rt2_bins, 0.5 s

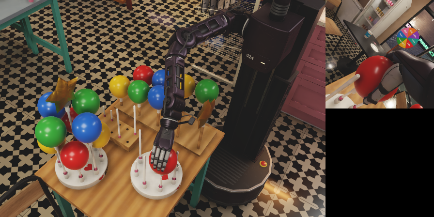R 712 -11 247, 32 8 -94, 82 48 32, 81, tips 13 -14 101, 18 90 103, 3 87 106, -11 86 103, -24 85 87. Base. Camera 1220 364 1204, -53 -41 -74, -65 76 4

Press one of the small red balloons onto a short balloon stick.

0 128 129 125 128 128 128 6 128 128 128 128 128 128 128 127 129 128 128 128 128 128 128 128 128 128
